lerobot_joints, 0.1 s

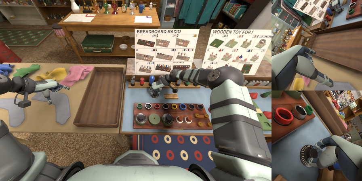R joints 104 15 15 66 -25 -42 -84, 561 -124 783, 1 0 -100, 1 100 0, 24, tips 12 21 104, 20 57 105, 5 57 105, -9 34 53. L joints 151 9 -58 118 -62 -18 -54, 402 387 975, 0 0 -100, -86 50 0, 61, tips 12 11 103, 13 -89 104, 5 -36 62, -9 -34 55. Torso joints 671. Base. Camera 128 13 1396, 59 0 -81, 2 -100 1
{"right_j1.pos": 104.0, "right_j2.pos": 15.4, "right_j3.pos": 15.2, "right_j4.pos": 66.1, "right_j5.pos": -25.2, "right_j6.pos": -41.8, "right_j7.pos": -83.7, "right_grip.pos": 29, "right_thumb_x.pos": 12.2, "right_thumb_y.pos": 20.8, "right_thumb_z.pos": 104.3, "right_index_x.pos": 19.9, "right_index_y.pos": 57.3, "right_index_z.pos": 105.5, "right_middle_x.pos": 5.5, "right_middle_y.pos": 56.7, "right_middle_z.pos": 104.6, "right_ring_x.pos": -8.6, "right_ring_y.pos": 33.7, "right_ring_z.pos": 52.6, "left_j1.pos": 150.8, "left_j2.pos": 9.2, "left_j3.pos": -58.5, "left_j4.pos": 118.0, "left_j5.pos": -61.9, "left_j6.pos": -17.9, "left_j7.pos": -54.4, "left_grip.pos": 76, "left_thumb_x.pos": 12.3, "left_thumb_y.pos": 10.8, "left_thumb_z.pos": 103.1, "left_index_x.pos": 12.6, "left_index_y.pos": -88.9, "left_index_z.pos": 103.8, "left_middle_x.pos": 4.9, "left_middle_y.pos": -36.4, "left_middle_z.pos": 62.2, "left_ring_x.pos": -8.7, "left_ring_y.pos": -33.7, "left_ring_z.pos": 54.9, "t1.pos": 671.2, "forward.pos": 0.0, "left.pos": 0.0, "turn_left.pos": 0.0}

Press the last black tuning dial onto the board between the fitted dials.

{"right_j1.pos": 110.0, "right_j2.pos": 15.7, "right_j3.pos": 13.5, "right_j4.pos": 73.2, "right_j5.pos": -25.2, "right_j6.pos": -40.4, "right_j7.pos": -83.7, "right_grip.pos": 10, "right_thumb_x.pos": 14.3, "right_thumb_y.pos": 34.2, "right_thumb_z.pos": 101.3, "right_index_x.pos": 18.8, "right_index_y.pos": 48.2, "right_index_z.pos": 103.6, "right_middle_x.pos": 5.0, "right_middle_y.pos": 51.5, "right_middle_z.pos": 102.9, "right_ring_x.pos": -8.6, "right_ring_y.pos": 33.9, "right_ring_z.pos": 51.2, "left_j1.pos": 150.8, "left_j2.pos": 9.2, "left_j3.pos": -58.5, "left_j4.pos": 118.1, "left_j5.pos": -61.9, "left_j6.pos": -18.0, "left_j7.pos": -54.5, "left_grip.pos": 76, "left_thumb_x.pos": 12.4, "left_thumb_y.pos": 10.8, "left_thumb_z.pos": 103.2, "left_index_x.pos": 12.6, "left_index_y.pos": -89.8, "left_index_z.pos": 103.7, "left_middle_x.pos": 4.9, "left_middle_y.pos": -36.4, "left_middle_z.pos": 62.3, "left_ring_x.pos": -8.7, "left_ring_y.pos": -33.7, "left_ring_z.pos": 54.6, "t1.pos": 671.3, "forward.pos": 0.0, "left.pos": -0.1, "turn_left.pos": 0.0}
